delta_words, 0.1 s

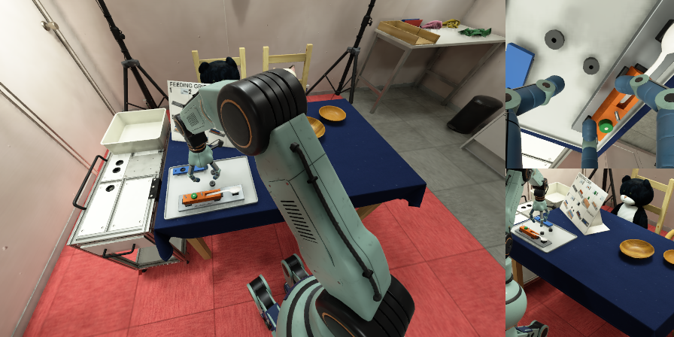R -191 584 445, -1 100 -2, 20 -2 -98, 61, tips 0 -39 147, 33 19 147, -34 19 147. Camera 678, 0 78 63, 100 0 0

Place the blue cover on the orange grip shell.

R left 44 up 7 away 31 tipaway 1 open 1t500500500i500500500m500500500
